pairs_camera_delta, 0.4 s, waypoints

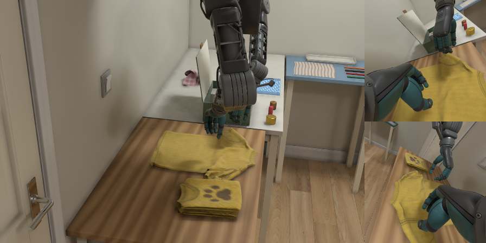R 257 -8 1978, -3 90 44, -67 31 -68, 30, tips 15 24 124, 21 69 125, 4 69 125, -12 70 122. L 136 46 1821, 0 90 43, 31 41 -86, 31, tips 15 -24 124, 21 -69 125, 4 -70 125, -12 -70 122. Base. Camera 965, 2 -90 -44

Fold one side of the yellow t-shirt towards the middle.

R: position x=-21 y=-19 z=+34 rotation rx=+0.1 ry=-17.8 rz=-8.5 thumb thumb_x=+0 thumb_y=+0 thumb_z=+0 index index_x=+0 index_y=+0 index_z=+0 middle middle_x=+0 middle_y=+0 middle_z=+1 ring ring_x=+0 ring_y=+0 ring_z=+0 | L: position x=-131 y=-45 z=+94 rotation rx=+0.9 ry=+17.2 rz=+8.7 thumb thumb_x=-1 thumb_y=+0 thumb_z=+0 index index_x=+0 index_y=+0 index_z=+0 middle middle_x=+0 middle_y=+0 middle_z=+0 ring ring_x=+0 ring_y=+0 ring_z=+0
